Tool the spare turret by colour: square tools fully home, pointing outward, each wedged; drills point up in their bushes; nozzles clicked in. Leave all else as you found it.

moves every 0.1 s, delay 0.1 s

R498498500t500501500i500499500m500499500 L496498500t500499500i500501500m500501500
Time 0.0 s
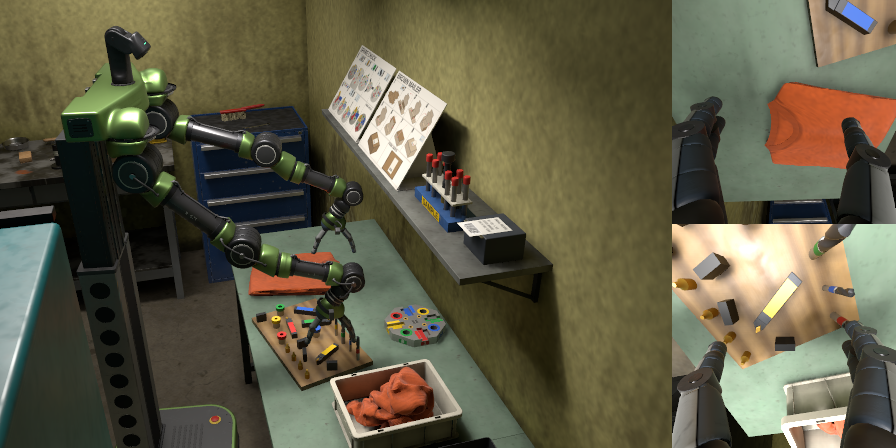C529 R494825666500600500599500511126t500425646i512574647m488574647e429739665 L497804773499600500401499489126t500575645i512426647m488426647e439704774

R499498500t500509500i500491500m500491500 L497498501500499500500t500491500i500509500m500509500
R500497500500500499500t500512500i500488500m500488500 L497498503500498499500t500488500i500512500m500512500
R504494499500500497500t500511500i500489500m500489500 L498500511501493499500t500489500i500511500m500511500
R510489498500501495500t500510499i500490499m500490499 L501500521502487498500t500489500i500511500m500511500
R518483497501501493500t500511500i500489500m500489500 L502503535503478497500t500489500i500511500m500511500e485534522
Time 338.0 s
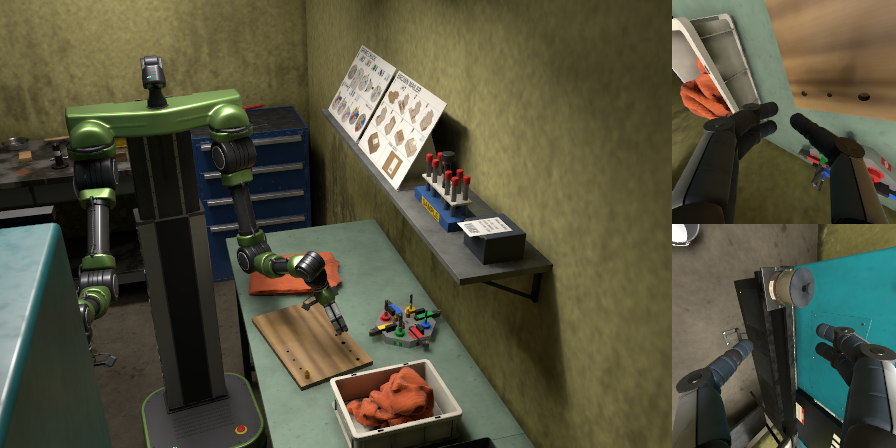C529 R343791550517574435520433429070t500456646i512543647m488543647e322766655 L500820671541580455506547588013t500515645i512485646m488485646e426795746

L456505457533555496500
L456513457533556498500
L460524461530552501500
L466532467527546504500
L477529477524533508500
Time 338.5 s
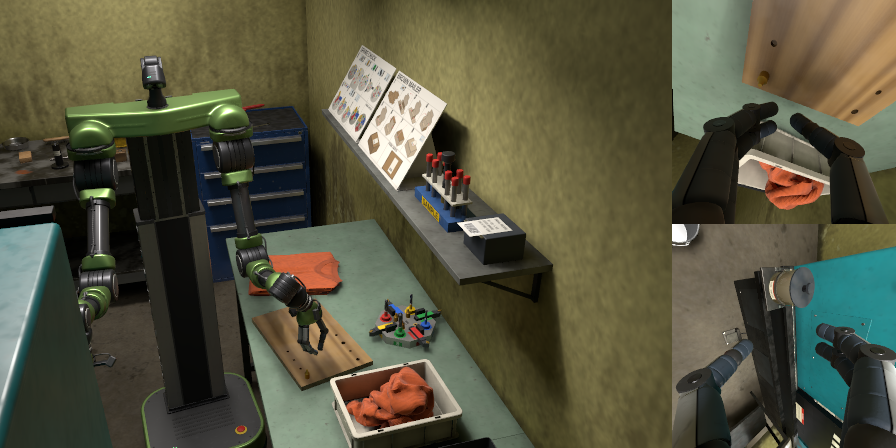C529 R343791550517574435520433429070t500456646i512543647m488543647e322766655 L481827652515596476576504565013t500515645i512485646m488485646e426791734

L486521486522520510500
L494510493516509508500
L498503498508504505500
hold
hold
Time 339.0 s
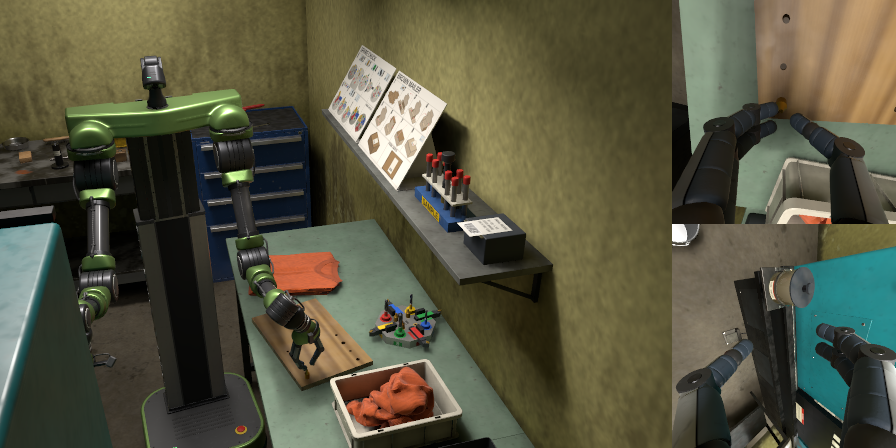C529 R343791550517574435520433429070t500456646i512543647m488543647e322766655 L475834647501600500590500544013t500515645i512485646m488485646e429786721

hold
hold
hold
hold
hold
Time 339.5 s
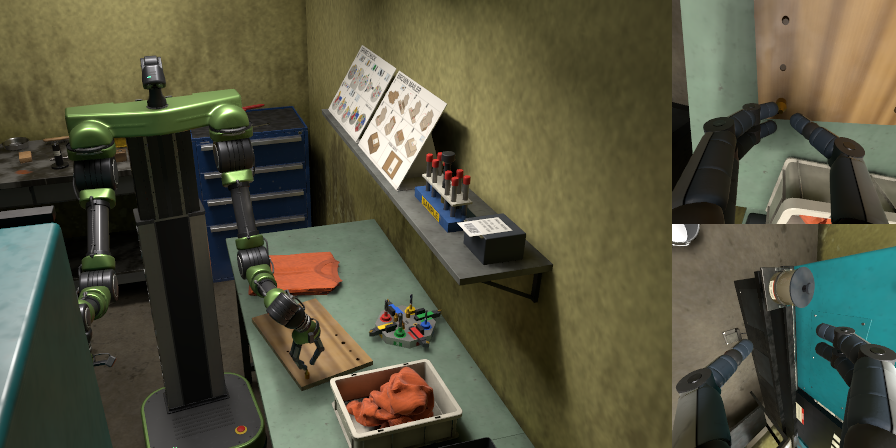C529 R343791550517574435520433429070t500456646i512543647m488543647e322766655 L475834648500600500590500544013t500515645i512485646m488485646e429786721

L500500501
hold
L501501501
L501500501
hold
hold
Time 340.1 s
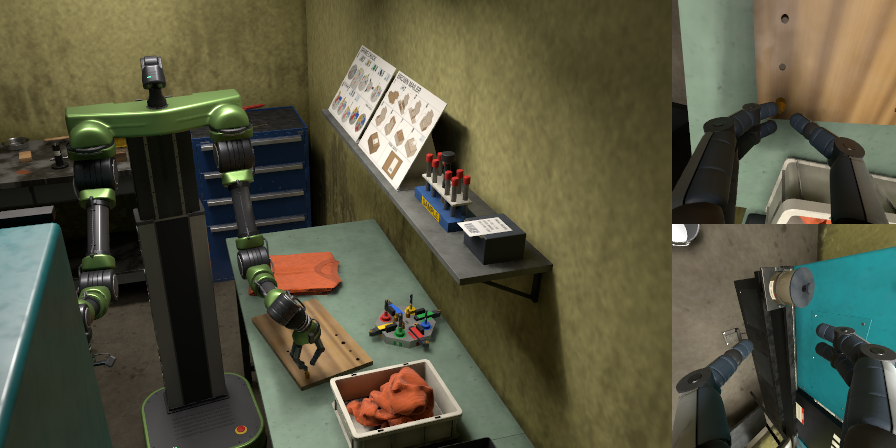C529 R343791550517574435520433429070t500456646i512543647m488543647e322766655 L476834648500600500590500544013t500515645i512485646m488485646e429786721

L499504501t500503500i500497500m500497500
L499509501500499500500t500505500i500496500m500496500
L499516501
L500519500
L500518500
L500513501
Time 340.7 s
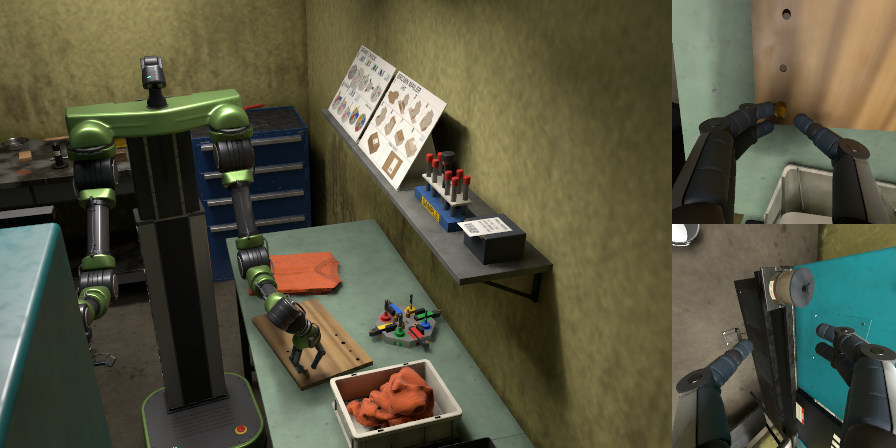C529 R343791550517574435520433429070t500456646i512543647m488543647e322766655 L475839647500600500590500545021t500520645i512482646m488482646e429786721

L500507501
hold
hold
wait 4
Lt500496500i500505500m500505500
L499499501
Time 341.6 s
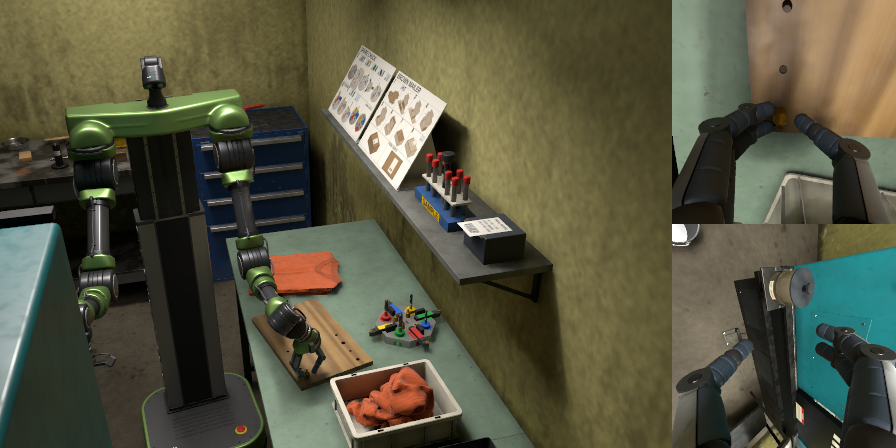C529 R343791550517574435520433429070t500456646i512543647m488543647e322766655 L476843647500600500589500545021t500520645i512481646m488481646e429786721

Lt500496500
Lt500496500i500505500m500505500
Lt500496500i500505500m500505500
Lt500496500
Lt500499500i500501500m500501500
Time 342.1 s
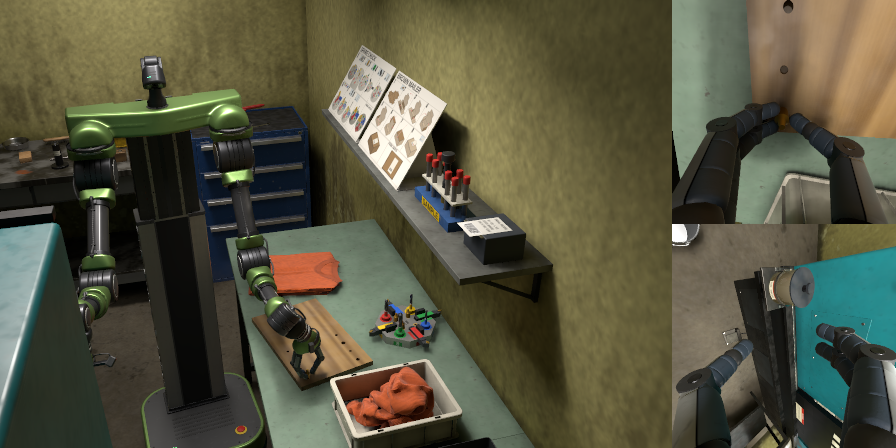C529 R343791550517574435520433429070t500456646i512543647m488543647e322766655 L475843647500600500590500545009t500514645i512488647m488488647e429786721

Lt500496498i500503498m500503498
Lt500492496i500506497m500506497
Lt500491496i500508497m500508497
Lt500491496m500508497
L500498501t500490496i500509497m500510496
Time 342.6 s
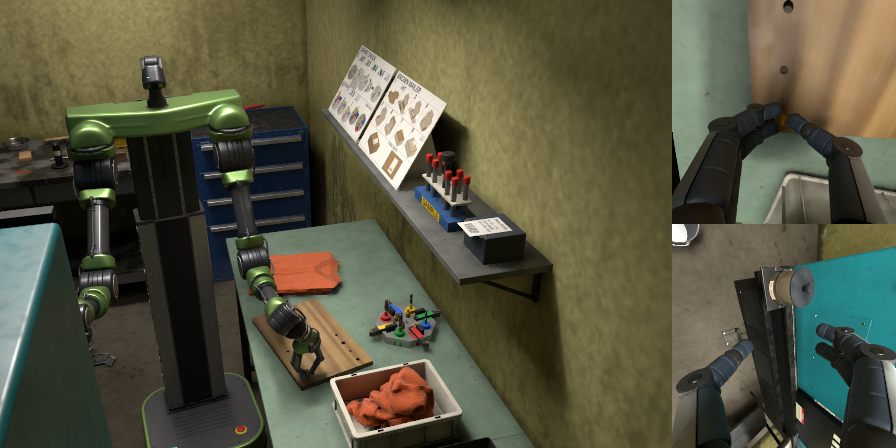C529 R343791550517574435520433429070t500456646i512543647m488543647e322766655 L475843647500600500590500545005t500512644i512490646m488489646e429786721

L500496501t500483492i500513494m500514494
L501491502i500514493m500515493
L505479504t500483491m500516493
L511467509t500483492i500514494
L523456517500498500500
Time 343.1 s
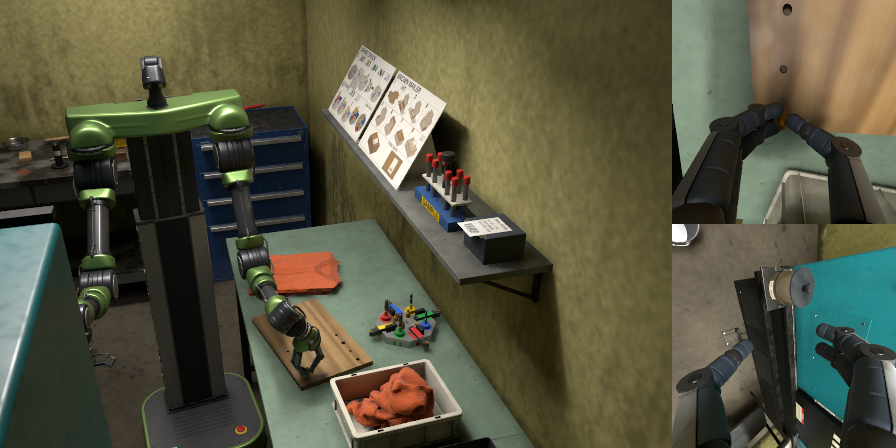C529 R343791550517574435520433429070t500456646i512543647m488543647e322766655 L476840648500600500590500545003t500511644i512491646m488490646e429786721

L535450527500497500500
L548448536500496500500
L557450542500496500500
L562459546501496500500
L563470547501496500500
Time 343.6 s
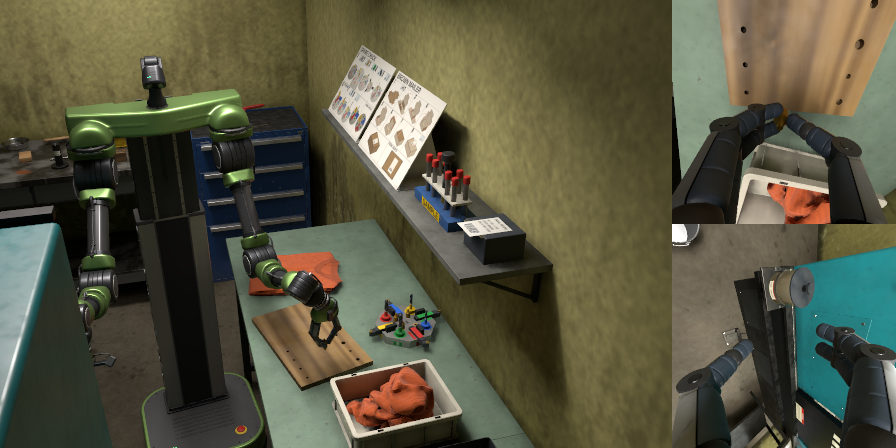C529 R343791550517574435520433429070t500456646i512543647m488543647e322766655 L492819659500600499588500548003t500511644i512490646m488490646e435786724

L563483547501496500500
L562493546500495499500
L563497546500495499500
L562499546499495498500
L562499547498496497500
